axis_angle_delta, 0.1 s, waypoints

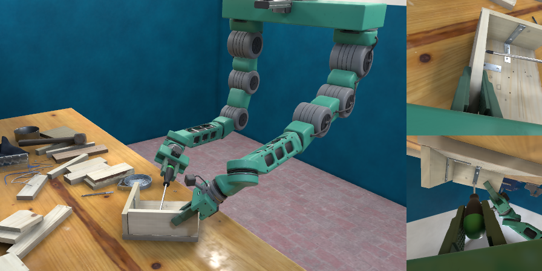R 620 -46 94, 75 65 -10, -61 64 -47, 27. L 750 118 61, 51 -58 -64, -76 -65 -1, 14. Base. Camera 1410 844 692, -68 -64 -36, -69 73 2

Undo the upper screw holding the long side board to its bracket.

right position: 0.3 0.3 0.0; rotation: -0.77 -0.63 0.10 30.1; gripper: 0.1
left position: -0.7 -0.6 -0.6; rotation: -0.12 0.24 -0.96 3.0; gripper: 0.0
base: 0.0 0.0 0.0
